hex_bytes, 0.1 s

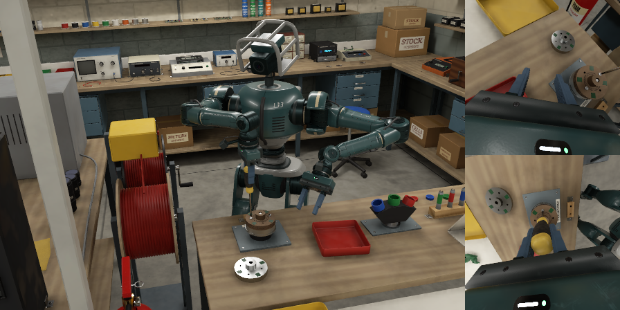R 36 708 1355, 0 100 0, -28 0 96, 29. L 232 802 1295, -43 71 -56, -79 0 61, 50. Base. Camera 962, -1 42 91, 100 3 0

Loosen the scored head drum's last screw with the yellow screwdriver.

80180D7F9803806AC4FFF8008008008008008008B4800800800
